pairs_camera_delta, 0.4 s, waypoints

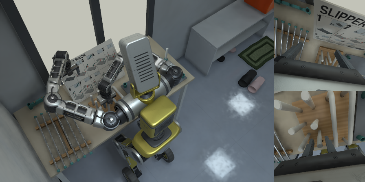R -184 85 1659, 0 53 85, 79 -52 32, 37. L -413 -81 1618, 0 53 85, 77 -54 34, 110. Base. Camera 1573, 0 -53 -85

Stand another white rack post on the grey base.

R: position x=+0 y=-4 z=-5 grip=-37 | L: rotation rx=+0.1 ry=+0.0 rz=+0.0 | base forward=+0 left=+0 turn_left=+0.0
